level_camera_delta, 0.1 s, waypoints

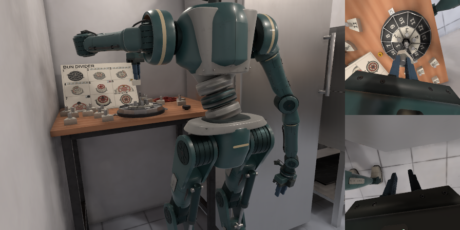R 535 689 1090, -11 97 22, 90 0 43, 30. L -188 64 1218, 0 100 1, -33 1 -95, 15. Base. Camera 1131, -1 22 98, 100 4 0

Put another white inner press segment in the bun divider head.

R500500500500500500500 L475566489500516500494 B500500500
